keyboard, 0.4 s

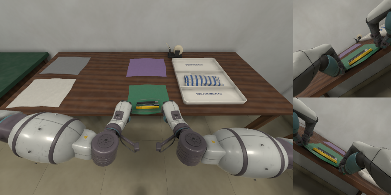R 94 494 338, -8 81 58, -8 -58 81, 0, tips 20 48 154, 28 63 155, 6 61 154. L -92 494 338, 5 81 59, -8 59 -80, 0, tips 16 -50 154, 26 -61 154, 5 -65 155. Base. Head 0 49. Camera 1321, 0 75 66, 100 0 0

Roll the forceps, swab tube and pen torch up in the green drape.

R> d2 r11 w8 k9 q1 l2 L> a1 r11 w9 k9 e1 j2
